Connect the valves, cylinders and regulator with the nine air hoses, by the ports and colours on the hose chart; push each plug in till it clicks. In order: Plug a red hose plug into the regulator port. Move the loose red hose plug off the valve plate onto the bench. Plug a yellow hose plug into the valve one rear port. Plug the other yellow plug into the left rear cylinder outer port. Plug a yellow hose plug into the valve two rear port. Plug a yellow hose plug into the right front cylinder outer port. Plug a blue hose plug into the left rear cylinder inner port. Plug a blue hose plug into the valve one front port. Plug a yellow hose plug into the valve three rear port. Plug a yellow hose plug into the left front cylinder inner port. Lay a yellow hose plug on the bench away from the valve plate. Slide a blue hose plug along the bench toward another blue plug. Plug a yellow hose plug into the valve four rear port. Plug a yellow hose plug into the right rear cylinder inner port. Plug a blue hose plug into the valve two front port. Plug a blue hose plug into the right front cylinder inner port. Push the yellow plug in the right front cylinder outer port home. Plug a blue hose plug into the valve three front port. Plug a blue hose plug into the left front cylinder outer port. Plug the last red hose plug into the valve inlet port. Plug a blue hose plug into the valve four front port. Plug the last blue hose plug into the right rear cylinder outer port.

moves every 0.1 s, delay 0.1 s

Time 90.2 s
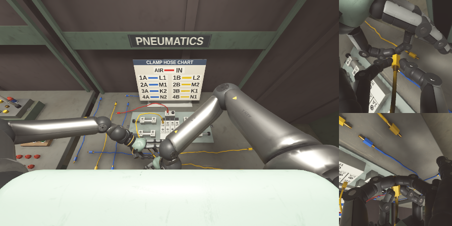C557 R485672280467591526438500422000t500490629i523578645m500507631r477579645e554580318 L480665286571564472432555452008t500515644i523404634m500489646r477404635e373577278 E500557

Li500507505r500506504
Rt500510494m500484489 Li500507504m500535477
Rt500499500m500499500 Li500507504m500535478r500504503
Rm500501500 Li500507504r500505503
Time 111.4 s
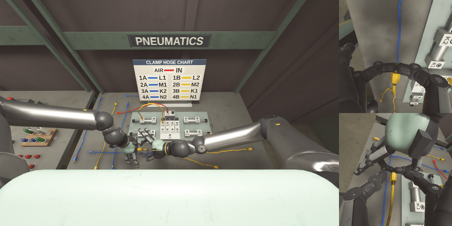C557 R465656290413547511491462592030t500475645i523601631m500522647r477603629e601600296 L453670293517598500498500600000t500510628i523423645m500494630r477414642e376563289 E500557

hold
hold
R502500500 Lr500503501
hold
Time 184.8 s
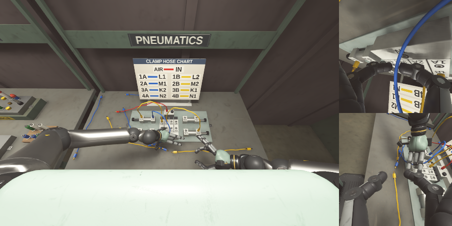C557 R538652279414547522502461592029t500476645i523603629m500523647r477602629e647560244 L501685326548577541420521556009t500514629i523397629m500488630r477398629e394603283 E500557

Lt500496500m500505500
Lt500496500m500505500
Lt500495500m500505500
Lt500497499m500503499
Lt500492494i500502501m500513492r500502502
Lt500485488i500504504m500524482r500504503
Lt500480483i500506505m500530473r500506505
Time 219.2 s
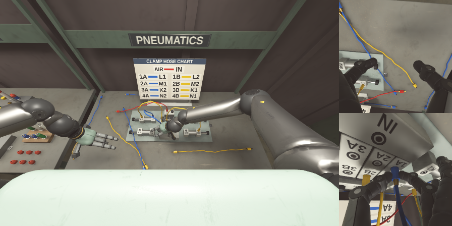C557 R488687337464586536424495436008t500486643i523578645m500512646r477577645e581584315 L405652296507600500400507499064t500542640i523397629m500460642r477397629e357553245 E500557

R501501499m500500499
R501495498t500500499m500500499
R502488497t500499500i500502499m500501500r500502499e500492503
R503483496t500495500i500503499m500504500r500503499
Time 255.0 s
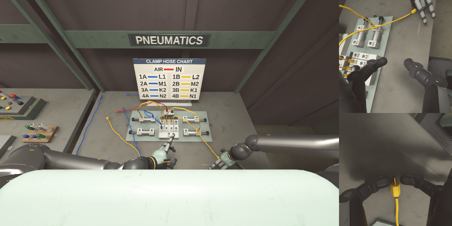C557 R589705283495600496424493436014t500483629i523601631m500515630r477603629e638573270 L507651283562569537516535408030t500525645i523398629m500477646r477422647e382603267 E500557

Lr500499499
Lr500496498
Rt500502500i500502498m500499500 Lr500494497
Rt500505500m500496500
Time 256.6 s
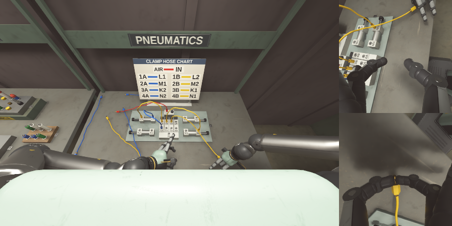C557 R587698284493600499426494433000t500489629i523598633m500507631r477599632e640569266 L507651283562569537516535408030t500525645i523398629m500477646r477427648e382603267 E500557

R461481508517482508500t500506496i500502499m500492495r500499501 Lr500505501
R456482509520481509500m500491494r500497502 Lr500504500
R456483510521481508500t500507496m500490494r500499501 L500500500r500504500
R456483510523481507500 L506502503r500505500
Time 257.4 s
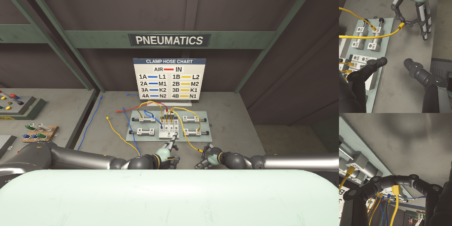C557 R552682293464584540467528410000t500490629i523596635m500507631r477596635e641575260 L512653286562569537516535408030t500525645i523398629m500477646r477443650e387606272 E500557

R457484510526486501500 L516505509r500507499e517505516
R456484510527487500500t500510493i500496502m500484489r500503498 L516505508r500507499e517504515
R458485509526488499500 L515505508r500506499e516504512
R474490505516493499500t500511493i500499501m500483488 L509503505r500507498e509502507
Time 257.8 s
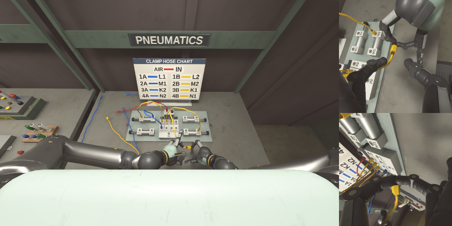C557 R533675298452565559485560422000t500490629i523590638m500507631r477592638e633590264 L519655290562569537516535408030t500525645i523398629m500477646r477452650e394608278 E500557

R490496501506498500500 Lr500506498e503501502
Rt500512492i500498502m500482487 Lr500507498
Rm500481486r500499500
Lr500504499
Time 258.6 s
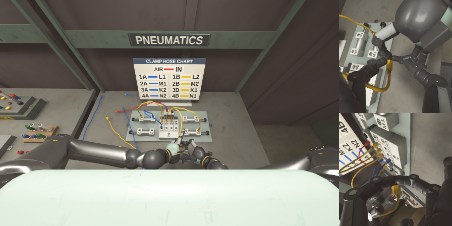C557 R527672299448556564490571430000t500490629i523587641m500508631r477593637e629596265 L521658294563568538516536408030t500525645i523398629m500477646r477461646e396609279 E500557

Rt500515489i500498501m500477482r500496502 L495520513503501499500e498497501
L497511507
Rt500516488i500498501m500476481r500496502
R500499499i500498501m500475480r500496502
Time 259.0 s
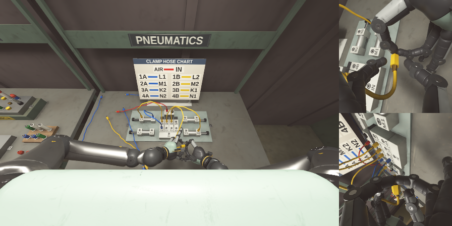C557 R527672299448556564490571430000t500490630i523585641m500507631r477586641e629596265 L519667299564565540516540410030t500525645i523398629m500477647r477461646e395608278 E500557

hold
Rt500517487i500498501m500474479r500497502
hold
Rt500518486i500497501m500473478r500498501
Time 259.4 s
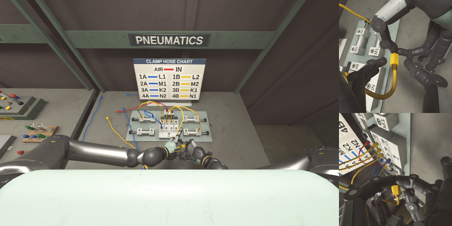C557 R527672299448556564490571430000t500490630i523583643m500507631r477583643e629596265 L519667299564566540516540410030t500525645i523398629m500477647r477461646e395608278 E500557

Lt500499500m500501500r500479502
Rt500519485i500498501m500472476r500498501 Lt500496500m500505500r500436483
Lt500492500m500508500
Rt500519484i500498501m500471475r500498501 Lt500490500m500510500
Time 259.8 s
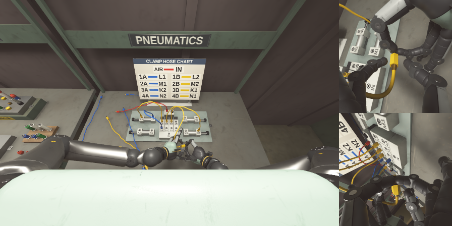C557 R527672300448556564490571430000t500490630i523580644m500507631r477581644e629596265 L519667299564566540516540410026t500523645i523398629m500479647r477420644e395608278 E500557

Lt500497499m500505498
Lt500487495i500504503m500520491r500499499
Lt500477488i500506505m500536479r500504503
Lt500470483i500506505m500544469r500507506
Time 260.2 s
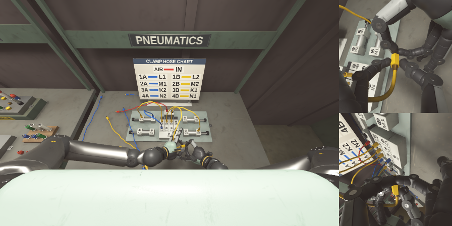C557 R527672299448556564490571430000t500490630i523579644m500507631r477579645e629596265 L519667299564565540516540410010t500514643i523400631m500487645r477399631e395608278 E500557

Li500506505r500506505
Ri500499501r500498501 Li500506505r500506505
Li500507505r500506505
Li500507504
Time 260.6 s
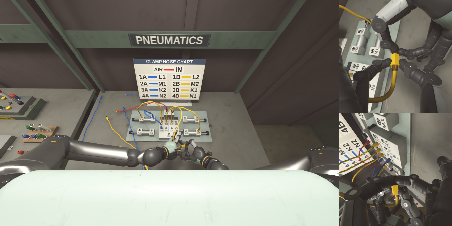C557 R527672299448556564490571430000t500490630i523578645m500507631r477579645e629596265 L519667299564565540516540410008t500513643i523407637m500487645r477406637e395609278 E500557

Li500507504r500503502
Rt500516487m500475480 Li500507504r500503502
Rt500507496m500489494 Li500507504r500503502
Rt500499500m500499500 Li500507504
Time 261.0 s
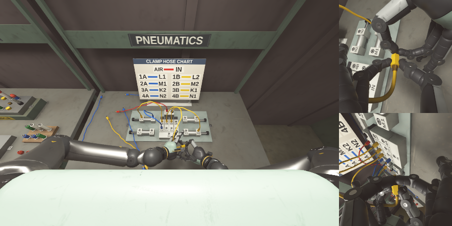C557 R527672299448556564490571430000t500490630i523578645m500507631r477578645e629596265 L519667299564565540516540410008t500513643i523415642m500487645r477411640e395609278 E500557

Rm500501500
Rt500499500
Rt500498500m500502500
Rt500496500m500503500
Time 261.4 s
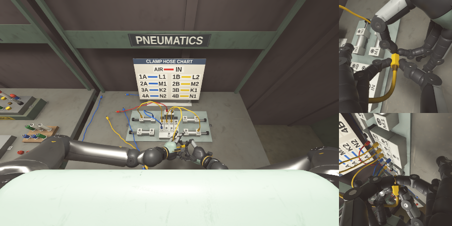C557 R527672299448556564490571430001t500490630i523578645m500509631r477578645e629596265 L519667299564565540516540410008t500513643i523421645m500488645r477413641e395609278 E500557

Rt500494500i500507496m500507500r500507496
Rt500494499i500514492m500509499r500514492
Ri500516490m500505499r500514492
Ri500513491r500513491
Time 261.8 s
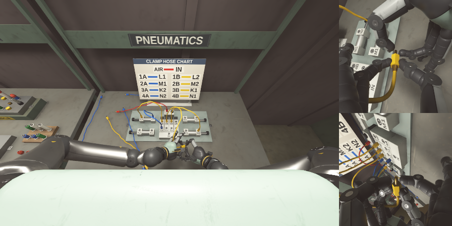C557 R527672300448556564490571430014t500484629i523587640m500516630r477586641e629596265 L519667299564566540516540410008t500513643i523421645m500488645r477413641e395609278 E500557

Rt500499500i500510493m500499500r500511492
Rr500509493
Ri500505497r500507495
R500500499i500504497r500504497
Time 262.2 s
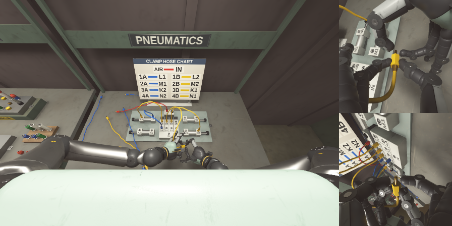C557 R527672300448556564490571430015t500483629i523599632m500516630r477599632e629596265 L519667299564566540516540410008t500513643i523421645m500488645r477413641e395608278 E500557

R507501501500499500500
R517501503500497500500 L499499499
R528500502500491499500i500501499e523467488 L495497499501502501500
R535499498499485498500e530454481 L489495500503505503500
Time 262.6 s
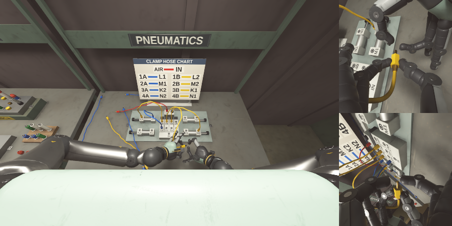C557 R532673300446556562493571430015t500482629i523601630m500515630r477602629e631593265 L519666299564566540516540410008t500513643i523421645m500488645r477413641e395608278 E500557

R544498494498477497500 L483494504508512508500
R551497491498471497500 L478493509513519513500
R554497489498469499500 L476493512515523515500
R554497489499468500500 L475494513516524515500
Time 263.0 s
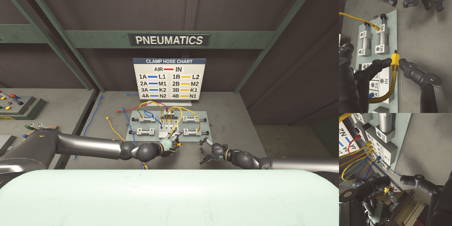C557 R551672298430559539520570431015t500482629i523601630m500515630r477602629e643570255 L511664302562569536490553416008t500513643i523421645m500488645r477413641e389601281 E500557

R554496490499468499500 L476494513515525515500e490468517
R554496491500470496500 L477493513515526515500e492467517
R546495493501477487500 L477493513514526514500e492469513
R535495493502484478500 L477494512513526513500e493472510
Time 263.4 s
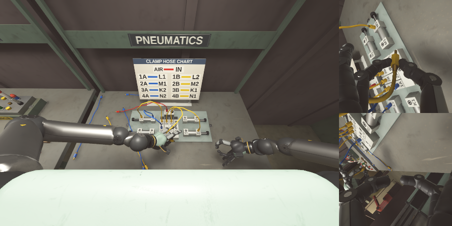C557 R574671294423563506551568446015t500482629i523601630m500515630r477602629e646560249 L501661307559575530449563442008t500513643i523421645m500488645r477413641e384588287 E500557

R527495493503489472500 L476494512513526512500e493473509
R522496493503491468500 L476494513513527512500
R519497495503492467500 L476495513513528512500
R519498497502493468500 L477497514513528511500
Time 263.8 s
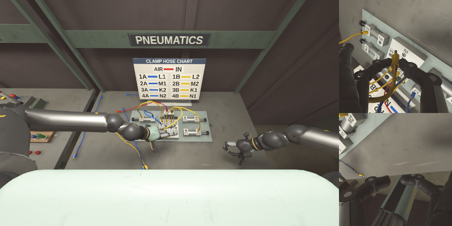C557 R587670291454589500581542459015t500482629i523601630m500515630r477602629e647555243 L491659313555581523421559481008t500513643i523421645m500488645r477413641e380576290 E500557

R520498497502493468500 L477499514512528510500
R519498497502493469500 L477499513511528510500
R512498498501495479500 L477498513511529510500e498482504
L478499512511529509500e498482504
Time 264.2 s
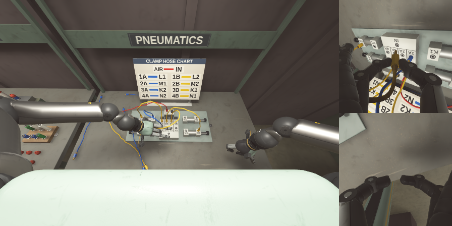C557 R596669290496600500595504468015t500482629i523601630m500515630r477602629e647556249 L482658318550585516415545527008t500513643i523421645m500488645r477413641e378568290 E500557

L477499512511529508500e499483503
L477499512510530508500
L477499512509530507500
L477499514509531506500
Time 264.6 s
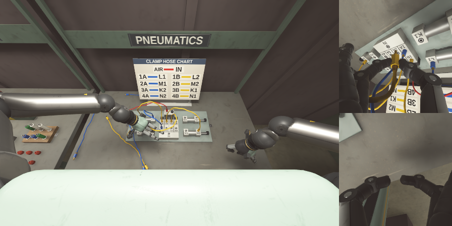C557 R596670290499600500595501469015t500482629i523601630m500515630r477602629e646557252 L472658324545589509432528568008t500513643i523421645m500488645r477413641e377561292 E500557

L477499514509531506500
L477499513508531505500
L477499513508531505500e505487507
L478499512508531504500e507488510
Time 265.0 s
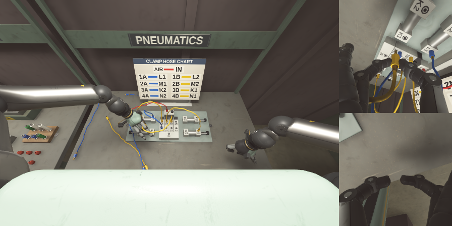C557 R596670290499600499595501469015t500482629i523601630m500515630r477602629e646557252 L462658329540592501468512594008t500513643i523421645m500488645r477413641e378556293 E500557

L480503512507532504500e510490511
L485509510506530503500e513496514
L500520505504520502500e518505517
L516530499502509501500
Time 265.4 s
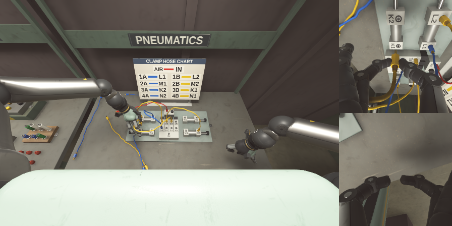C557 R596670290499600500595501469015t500482629i523601630m500515630r477602629e646557252 L455662334534594495512501599008t500513643i523421645m500488645r477413641e381552297 E500557

L525535495
L528533495501501500500
L526525497
L522516499
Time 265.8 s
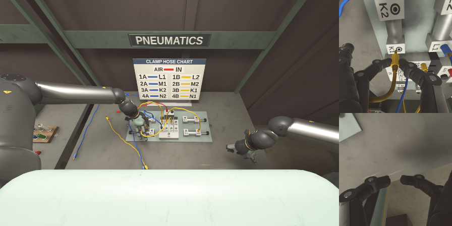C557 R596670290499600500595501469015t500482629i523601630m500515630r477602629e646557252 L465676333533594493517501599008t500513643i523421645m500488645r477413641e391561304 E500557

L512507499
hold
L499499499
hold
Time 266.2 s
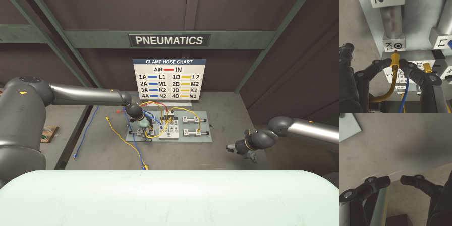C557 R596670290499600500595501469015t500482629i523601630m500515630r477602629e646557252 L470679333533594494517501599008t500513643i523421645m500488645r477413641e396565307 E500557

hold
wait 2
L499499500
hold
hold
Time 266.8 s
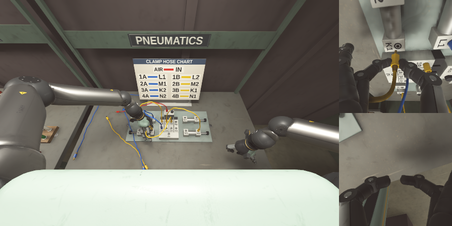C557 R596670290499600500595501469015t500482629i523601630m500515630r477602629e646557252 L470679333533594494517500599008t500513643i523421645m500488645r477413641e396565307 E500557

hold
L498502501500500501500
L496504503499500501500
L497504501499500501500
L499503499
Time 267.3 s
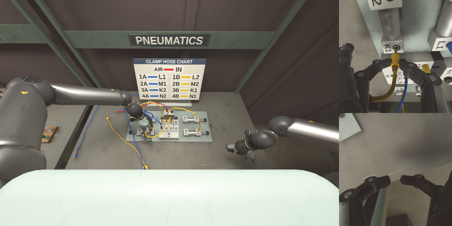C557 R596670290499600500595501469015t500482629i523601630m500515630r477602629e646557252 L469680335532594493517501599008t500513643i523421645m500488645r477413641e397565307 E500557

L499503499
L499504499
L499505499
L499504499
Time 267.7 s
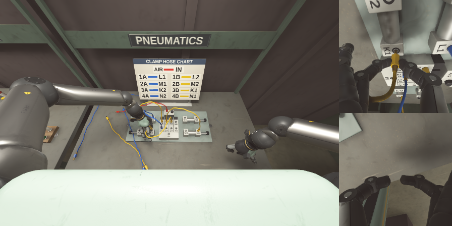C557 R596670290499600500595501469015t500482629i523601630m500515630r477602629e646557252 L469682334532595493517502599008t500513643i523421645m500488645r477413641e397566308 E500557

L499503499
hold
hold
L499504498
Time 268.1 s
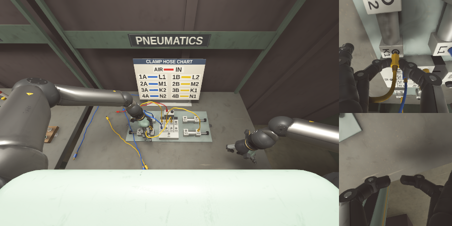C557 R596670290499600500595501469015t500482629i523601630m500515630r477602629e646557252 L469683335532595493517502599007t500513643i523421645m500488645r477413641e398567308 E500557

L498508498
L498510498
L498509498
L498511498
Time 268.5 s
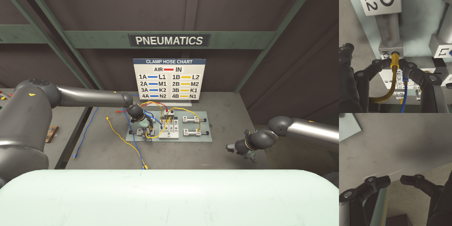C557 R596670290499600500595501469015t500482629i523601630m500515630r477602629e646557252 L469685335532595493517501599007t500512642i523421645m500487645r477413641e398568308 E500557

L497513497
L498512497
L498509497
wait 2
L498506497t500477487i500498499m500539475r500499499
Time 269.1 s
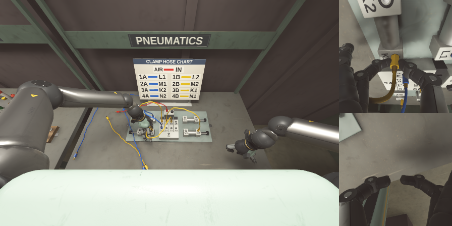C557 R596670290499600500595501469015t500482629i523601630m500515630r477602629e646557253 L469686336532594494517501599007t500512642i523421645m500487644r477413641e399569309 E500557

L499503498t500490495i500489494m500522489r500493495
L499503498t500506501i500486492m500499500r500488491
L499502498t500512503i500482487m500490502r500487490
L499498498t500513503i500485489m500489502r500489491
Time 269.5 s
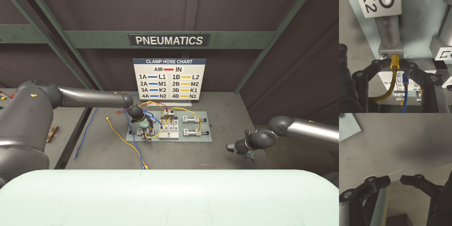C557 R596670290499600500595501469015t500482629i523601630m500515630r477602629e646557252 L469686335532595493517502599012t500515643i523410639m500486645r477405636e399569308 E500557

L499492499m500489502r500491492
L497486499t500504501m500492501r500494494
L495484499i500499499e495487500
L492482500
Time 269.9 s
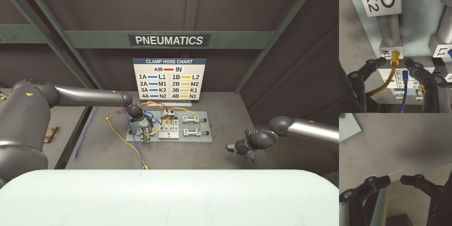C557 R596670290499600500595501469015t500482629i523601630m500515630r477602629e646557252 L468683335532595493516502599033t500525645i523398630m500475647r477396628e397567307 E500557

L490482499t500499500r500497496
L492487499i500498498m500499500
Lm500499500r500495495
L499497498m500501500r500494494
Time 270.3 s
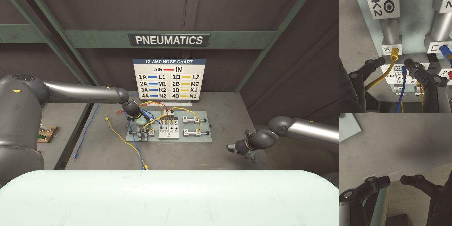C557 R596670289499600500595501469015t500482629i523601630m500515630r477602629e646557251 L465677335532595493516501599033t500525645i523399631m500474647r477398630e394562306 E500557

hold
Li500501500m500509500r500503502
Li500508506m500518494r500511509
Li500512509m500518494r500517513
